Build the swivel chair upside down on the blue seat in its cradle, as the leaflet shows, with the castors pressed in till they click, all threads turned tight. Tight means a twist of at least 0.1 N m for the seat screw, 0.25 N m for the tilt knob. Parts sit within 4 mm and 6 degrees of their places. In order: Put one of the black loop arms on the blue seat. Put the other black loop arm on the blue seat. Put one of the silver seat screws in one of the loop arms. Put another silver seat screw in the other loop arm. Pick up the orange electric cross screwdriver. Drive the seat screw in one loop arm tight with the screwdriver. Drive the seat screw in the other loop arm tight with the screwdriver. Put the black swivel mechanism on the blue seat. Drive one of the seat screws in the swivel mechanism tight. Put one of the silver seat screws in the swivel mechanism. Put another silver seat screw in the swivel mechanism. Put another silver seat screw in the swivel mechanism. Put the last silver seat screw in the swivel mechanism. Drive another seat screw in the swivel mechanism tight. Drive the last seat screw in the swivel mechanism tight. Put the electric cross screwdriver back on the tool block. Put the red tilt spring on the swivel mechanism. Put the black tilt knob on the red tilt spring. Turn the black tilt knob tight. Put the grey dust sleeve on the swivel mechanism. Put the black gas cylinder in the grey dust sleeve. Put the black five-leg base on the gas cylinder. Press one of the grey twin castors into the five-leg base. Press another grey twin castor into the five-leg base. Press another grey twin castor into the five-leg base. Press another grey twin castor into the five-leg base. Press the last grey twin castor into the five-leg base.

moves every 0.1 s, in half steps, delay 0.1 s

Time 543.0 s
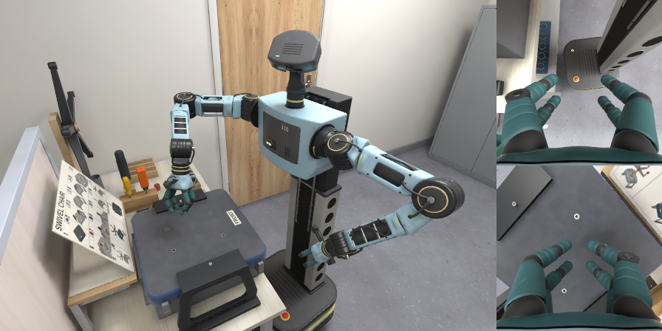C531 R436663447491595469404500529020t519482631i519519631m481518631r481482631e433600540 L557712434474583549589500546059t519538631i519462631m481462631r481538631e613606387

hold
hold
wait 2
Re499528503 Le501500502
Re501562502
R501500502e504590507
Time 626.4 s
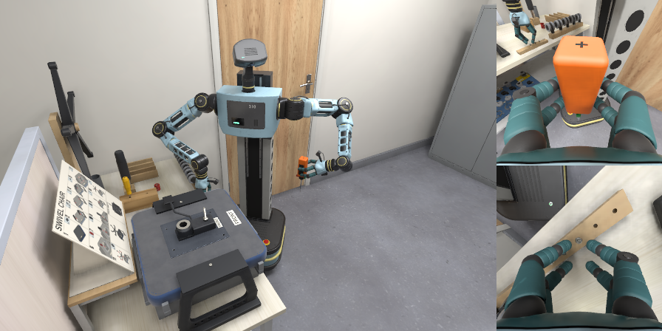C531 R437735555500600500479500402020t519482631i519518631m481518631r481481631e382659604 L570704573418540541544500590035t518527630i519476630m481475630r481526631e620632608

R501518502500500500500 Li504539480m504541477r504460479
R499514503 Li504539480m504541477r504460479
Li504539480m504541477r504460479
R498508501 Li504539480m504541477r504460479
Li504539480m504541477r504460479
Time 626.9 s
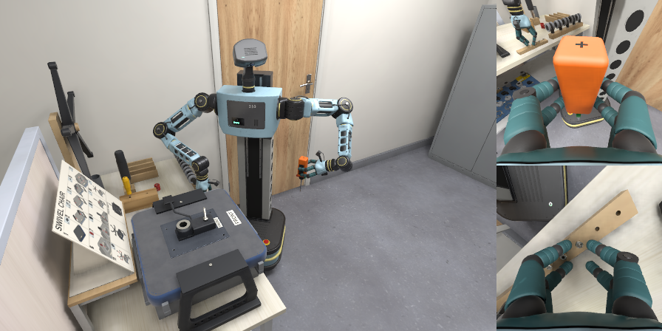C531 R437737555500600500479500402019t519482631i519518631m481518631r481482631e383660604 L570704573418540540544500590035t518527630i519476630m481475630r481526631e620632608

Li504539480m504541477r504460479
Li504539480m504541477r504460479
Li504539480m504541477r504460479
Li504539480m504541477r504460479
Li504539480m504541477r504460479
Li504539480m504541477r504460479
Li504539480m504541477r504460479
Li504539480m504541477r504460479
Rt500503500i500497500m500496500r500503500 Li504539480m504541477r504460479
R498504501t500505500i500496500m500495500r500505500 Li504539480m504541477r504460479
R496502500m500495500 Lt499472490i504539480m504541477r504460479
Rt500505500i500496500m500495500r500505500 Li504539480m504541477r504460479
R495500498t500505500i500496500m500495500r500500499 Li504539480m504541477r504460479
Rt500505500i500496500m500495500r500500499 Li504539480m504541477r504460479
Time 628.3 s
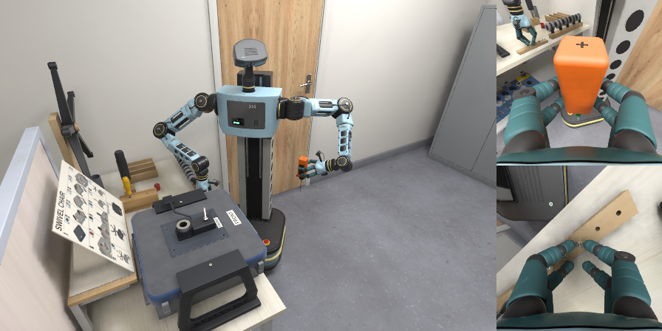C531 R437737555500600500479500402009t519488631i519513631m481511631r481485631e383660604 L570704573418540540544500590035t517527630i519476630m481474630r481526631e620632608

Rt500499500i500501500m500495500r500499500 Li504538480m504541477r504460479
Rt500499500i500501500m500495500 Li504538480m504541477r504460479
R498502501t500502499i500497499m500499499r500501500 Li504539480m504541477r504460479
Li504539480m504541477r504460479
Li504539480m504541477r504460479
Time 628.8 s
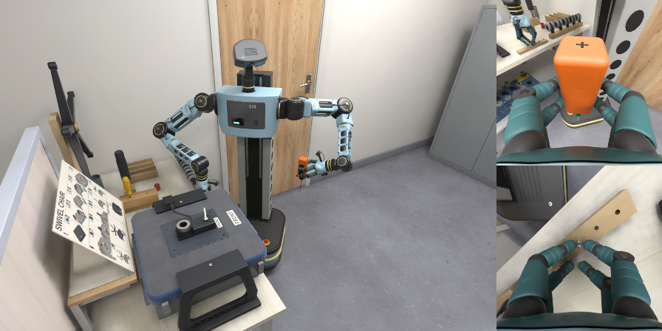C531 R437737555500600500479500402008t519489631i519513631m481506631r481484631e382660604 L570704573418540541544500590035t517527630i519476630m481474630r481526631e620632608

Li504538480m504541477r504460479
Li504538480m504541477r504460479
Li504539480m504541477r504460479
Li504539480m504541477r504460479
R498498501 Li504539480m504541477r504460479
R498490501 Li504538480m503541477r504460479
R498482501 Li504538480m503541477r504460479
R498478501 Li504539480m503541477r504460479
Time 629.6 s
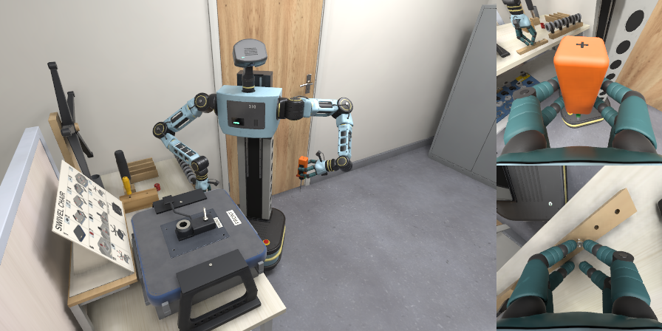C531 R437736555500600500479500402008t519489631i519513631m481507630r481485631e382660604 L570704573418540541544500590035t517527630i519476630m481474630r481526631e620632608

R501472502 Li504539480m503541477r504460479
R500462500500502500500 Li504539480m503541477r504460479
R495446498500504500500 Li504538480m503541477r504460479
R486426496500506500500 Li503538480m503541477r504460479
R476408490500506500500 Li503539480m503541477r504460479
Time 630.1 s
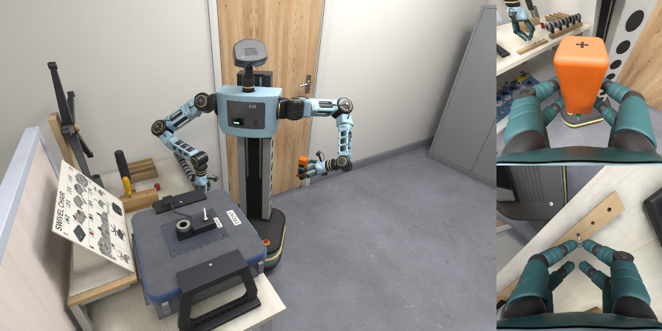C531 R436727554500600500477500403008t519489631i519513631m481507630r481485631e380656604 L570704573418540541544500590035t517527630i519476630m481474630r481526631e620632608

R465392485500506500500 Li503539480m503541477r503460479
R453384480502508499500 Li503539480m503541477r503460479
R444382476502508499500 Li503538480m503541477r503460479
R437382473502508499500 Li503538480m503541477r503460479
R434384470500506500500 Li503539480m503541477r503460479
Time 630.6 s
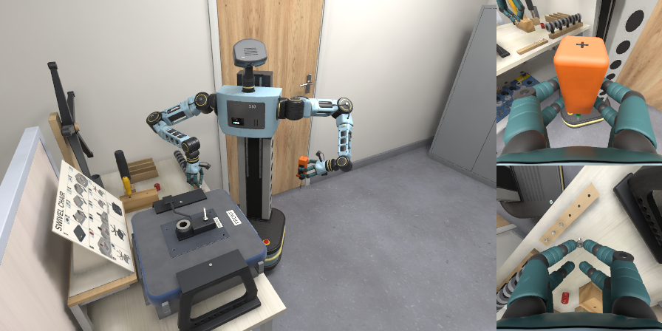C531 R427704550501600500472500404008t519489631i519513631m481507630r481485631e375644606 L570704573418540541544500590035t517527630i519476630m481474630r481526631e620632608

R431386469500506500500 Li503539480m503541477r503460479
R431392469500506500500 Li503539480m503541477r503460479
R434400470 Li503538480m503541477r503460479
R442414473502504499500 Li503538480m503541477r503460479
R452430479 Li503539480m503541477r503460479
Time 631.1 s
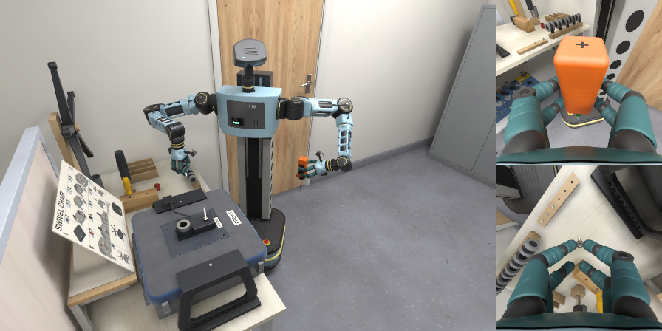C531 R412681543501600500469500405008t519489631i519513631m481507630r481485631e372635608 L570704573418540541544500590035t517527630i519476630m481474630r481526631e620632608

R465450485500504500500 Li503539480m503541477r503460479
R477468492 Li503539480m503541477r503460479
Li503538480m503541477r503460479
R495492498 Li503538480m503541477r503460479
Li503539480m503541477r503460479
